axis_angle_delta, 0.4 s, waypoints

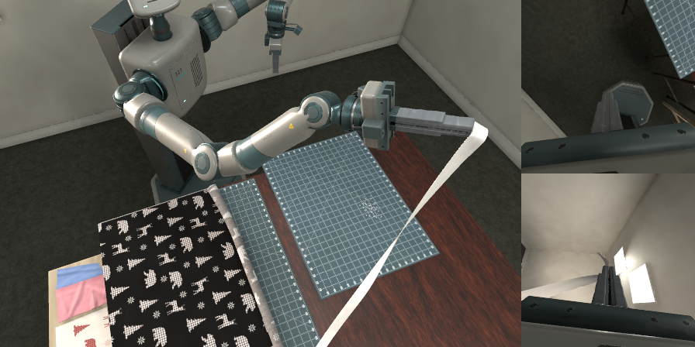R 963 -324 748, 96 -6 29, -29 2 96, 2. L 369 273 233, 0 0 -100, 34 -94 0, 0. Camera 822 -802 1177, -25 50 -83, 91 42 -2

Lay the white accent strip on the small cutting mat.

right position: -2.7 14.2 -6.8; rotation: -0.04 0.55 0.83 9.3; gripper: 0.0
left position: 0.0 0.0 0.0; gripper: 0.0
